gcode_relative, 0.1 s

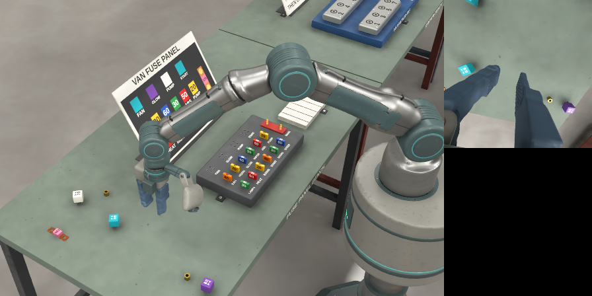R 677 234 116, 0 0 -100, -95 30 0, 34. Base. Camera 235 1275 1346, 18 -72 -67, -97 -25 0

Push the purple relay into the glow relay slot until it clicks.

M100 (base) 10.8 16.7 0.0
